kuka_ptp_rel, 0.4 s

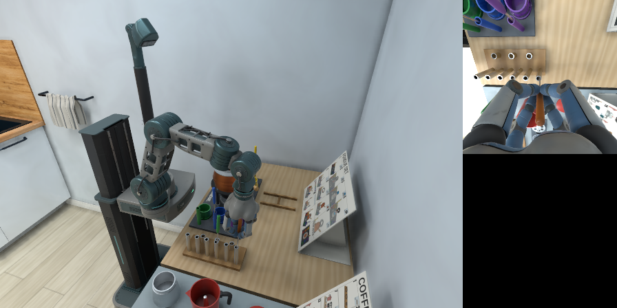R joints 64 -55 15 93 2 76 35, 501 -211 1031, -6 0 -100, 70 -72 -4, 6, tips 0 -12 157, 13 0 157, 0 13 157, -13 0 157. Torso joints 592. Base. Camera 656 -794 1671, -26 83 -49, 95 30 0

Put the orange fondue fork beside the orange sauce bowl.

PTP_REL {A1 -1.41, A2 2.28, A3 -5.56, A4 -4.91, A5 -1.19, A6 7.84, A7 0.24}
GRIP(0.0)
